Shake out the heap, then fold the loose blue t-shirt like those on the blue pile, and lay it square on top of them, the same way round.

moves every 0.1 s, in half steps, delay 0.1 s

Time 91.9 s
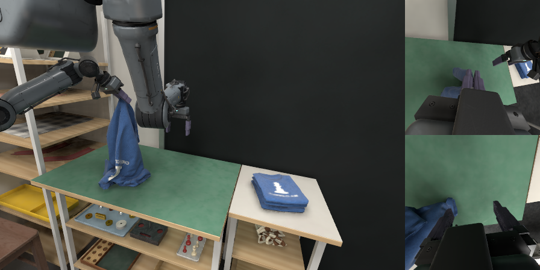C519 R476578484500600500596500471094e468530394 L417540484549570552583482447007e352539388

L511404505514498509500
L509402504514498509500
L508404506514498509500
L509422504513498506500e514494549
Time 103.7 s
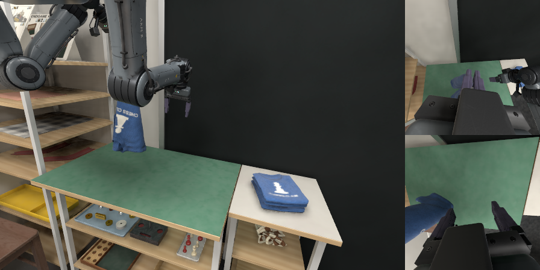C519 R475552480491597524599512489086e458511380 L421481486541564564584500446007e367511403

Re506496512
hold
R499500497502498501497e503498508
R496500494510492503500
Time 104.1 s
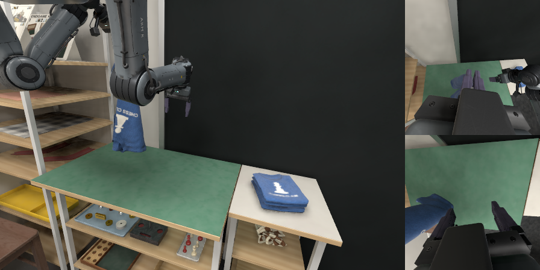C519 R475552480491597524599512489086e459510381 L421480486541564565584500446007e367511403

R497498492517488506507
R495500491513490504500e485502490
R499498497e510500503
R504498502500500500500e517498510
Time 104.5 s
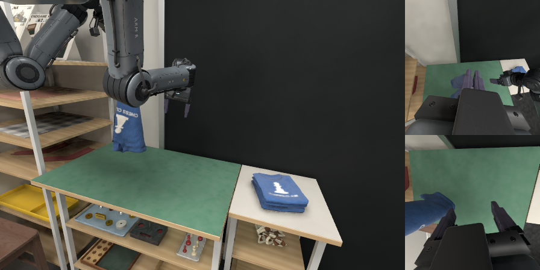C519 R473552478487594532599515497083e456511379 L421481486541564564584500446007e367511403

Re518496513
Re523498513
R500500496505496503497e517502502
R496498489515488505507e508508479
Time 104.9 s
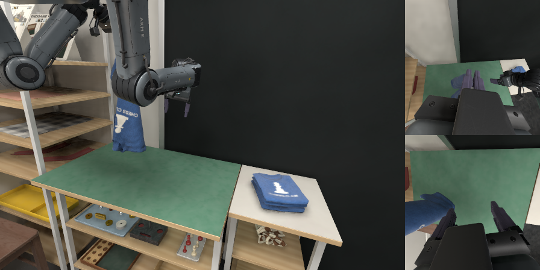C519 R474551479487594533599515497083e461510381 L421480486541564565584500446007e367511403

R494496486523484507504e502510463
R494496486525482508500
R495496487525482508490
R495494487525482508500
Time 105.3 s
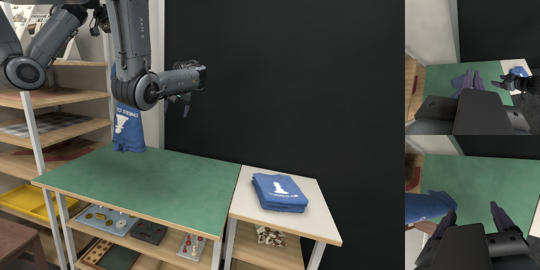C519 R473551476479587545598519510080e462512375 L421481486541564564584500446007e367511403

R494496486525484508497
R494496486525484508500
R494494484525482508497
R496492485526482506500e514502467
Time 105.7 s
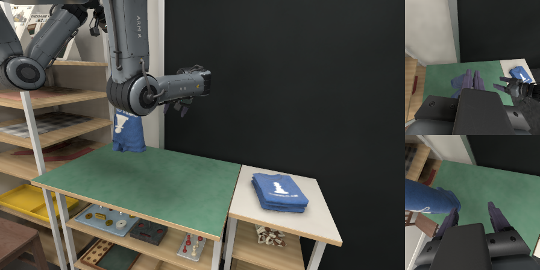C519 R471550473467575557594520527070e463513366 L421480486541564564584500446007e367511403

R494494484526482506497e526502459
R493494483525484508500e535500459
R493494483525484508497e538500463
R493494483525482508500e539498465
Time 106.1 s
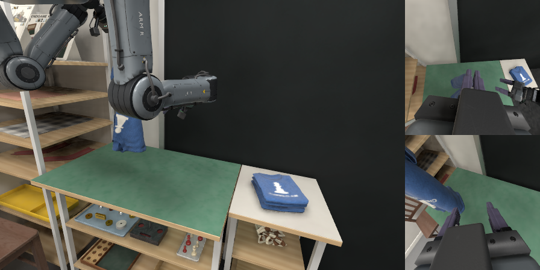C519 R470548469456561565588518543064e468514358 L421480486541564564584500446007e367511403

R495494482527482509497e541494471
R495494482525482508500e542492473
R493494481525482508496e536494480
R493492481525484508500e531494486
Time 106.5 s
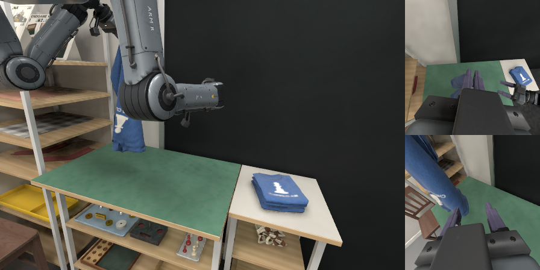C519 R469547465443545569580513558058e477513351 L421480486541564564584500446007e367511403

R493492481525482508497e536492489
R494494480525482508500e544490492
R495494482522484506500e540488495
R497496488515490505500e532490498
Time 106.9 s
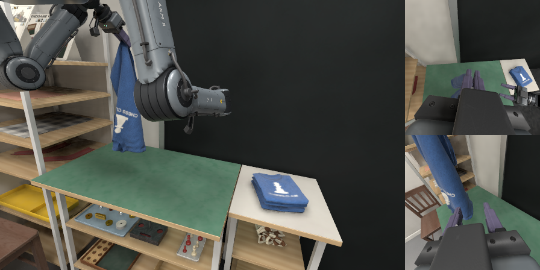C519 R467545461432528568571504570051e486511348 L421481486541564565584500446007e367511403

R499498493509494504500e521494499
hold
R500498500502500501503
hold
